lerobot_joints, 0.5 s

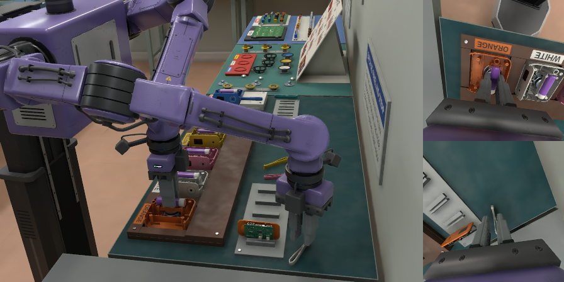R joints 97 21 54 56 93 79 -65, 637 -202 37, 0 0 -100, 94 -33 0, 18. L joints 111 -19 61 85 -44 -69 114, 346 -161 56, 0 0 -100, -8 100 0, 16. Torso joints 732. Base. Camera 723 -953 618, -29 85 -44, 95 30 -6
{"right_j1.pos": 97.1, "right_j2.pos": 20.8, "right_j3.pos": 54.2, "right_j4.pos": 56.5, "right_j5.pos": 93.1, "right_j6.pos": 79.4, "right_j7.pos": -64.8, "right_grip.pos": 19, "left_j1.pos": 111.1, "left_j2.pos": -18.5, "left_j3.pos": 60.7, "left_j4.pos": 85.4, "left_j5.pos": -44.0, "left_j6.pos": -68.5, "left_j7.pos": 114.1, "left_grip.pos": 17, "t1.pos": 732.0, "forward.pos": 0.0, "left.pos": 0.0, "turn_left.pos": 0.0}

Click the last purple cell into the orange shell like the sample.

{"right_j1.pos": 96.7, "right_j2.pos": 20.6, "right_j3.pos": 54.2, "right_j4.pos": 55.9, "right_j5.pos": 93.2, "right_j6.pos": 79.2, "right_j7.pos": -65.0, "right_grip.pos": 19, "left_j1.pos": 108.9, "left_j2.pos": -18.2, "left_j3.pos": 61.2, "left_j4.pos": 85.0, "left_j5.pos": -46.3, "left_j6.pos": -69.4, "left_j7.pos": 115.2, "left_grip.pos": 0, "t1.pos": 732.6, "forward.pos": 0.0, "left.pos": 0.0, "turn_left.pos": 0.0}
